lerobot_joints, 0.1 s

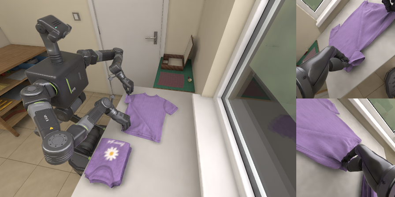R joints 88 42 -101 128 -142 80 -89, 432 -113 28, -1 0 -100, 100 4 -1, 0, tips 15 41 125, 21 51 126, 7 52 126, -12 47 122, -27 49 109. L joints 69 62 -73 142 45 -80 66, 372 180 61, -5 1 -100, -98 21 5, 0, tips 15 -45 125, 23 -55 127, 2 -49 125, -12 -47 122, -27 -49 109. Torso joints 220. Base. Camera 666 -626 749, -12 74 -66, 99 16 1
{"right_j1.pos": 88.3, "right_j2.pos": 42.2, "right_j3.pos": -100.6, "right_j4.pos": 127.8, "right_j5.pos": -141.9, "right_j6.pos": 80.0, "right_j7.pos": -88.9, "right_grip.pos": 0, "right_thumb_x.pos": 15.1, "right_thumb_y.pos": 40.6, "right_thumb_z.pos": 124.7, "right_index_x.pos": 21.4, "right_index_y.pos": 50.9, "right_index_z.pos": 125.8, "right_middle_x.pos": 7.1, "right_middle_y.pos": 52.3, "right_middle_z.pos": 126.1, "right_ring_x.pos": -12.4, "right_ring_y.pos": 47.1, "right_ring_z.pos": 121.9, "right_little_x.pos": -27.2, "right_little_y.pos": 49.0, "right_little_z.pos": 109.3, "left_j1.pos": 68.7, "left_j2.pos": 62.1, "left_j3.pos": -73.3, "left_j4.pos": 141.6, "left_j5.pos": 45.0, "left_j6.pos": -80.3, "left_j7.pos": 66.1, "left_grip.pos": 0, "left_thumb_x.pos": 15.3, "left_thumb_y.pos": -44.8, "left_thumb_z.pos": 125.0, "left_index_x.pos": 22.8, "left_index_y.pos": -54.5, "left_index_z.pos": 126.9, "left_middle_x.pos": 1.9, "left_middle_y.pos": -48.6, "left_middle_z.pos": 125.2, "left_ring_x.pos": -12.4, "left_ring_y.pos": -46.8, "left_ring_z.pos": 121.6, "left_little_x.pos": -27.1, "left_little_y.pos": -49.1, "left_little_z.pos": 109.5, "t1.pos": 220.3, "forward.pos": 0.0, "left.pos": 0.0, "turn_left.pos": 0.0}

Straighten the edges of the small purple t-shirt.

{"right_j1.pos": 89.7, "right_j2.pos": 42.9, "right_j3.pos": -99.7, "right_j4.pos": 129.2, "right_j5.pos": -138.7, "right_j6.pos": 80.8, "right_j7.pos": -90.0, "right_grip.pos": 0, "right_thumb_x.pos": 21.7, "right_thumb_y.pos": 85.5, "right_thumb_z.pos": 95.9, "right_index_x.pos": 18.5, "right_index_y.pos": 24.2, "right_index_z.pos": 111.3, "right_middle_x.pos": 4.8, "right_middle_y.pos": 37.8, "right_middle_z.pos": 117.9, "right_ring_x.pos": -12.4, "right_ring_y.pos": 47.8, "right_ring_z.pos": 121.9, "right_little_x.pos": -27.1, "right_little_y.pos": 49.8, "right_little_z.pos": 109.2, "left_j1.pos": 68.8, "left_j2.pos": 62.1, "left_j3.pos": -73.2, "left_j4.pos": 141.6, "left_j5.pos": 45.6, "left_j6.pos": -80.7, "left_j7.pos": 66.1, "left_grip.pos": 0, "left_thumb_x.pos": 21.5, "left_thumb_y.pos": -91.4, "left_thumb_z.pos": 95.8, "left_index_x.pos": 17.4, "left_index_y.pos": -23.7, "left_index_z.pos": 111.1, "left_middle_x.pos": 5.7, "left_middle_y.pos": -36.0, "left_middle_z.pos": 117.7, "left_ring_x.pos": -12.4, "left_ring_y.pos": -47.7, "left_ring_z.pos": 121.7, "left_little_x.pos": -27.5, "left_little_y.pos": -49.4, "left_little_z.pos": 109.4, "t1.pos": 220.4, "forward.pos": -0.1, "left.pos": 0.1, "turn_left.pos": 0.0}
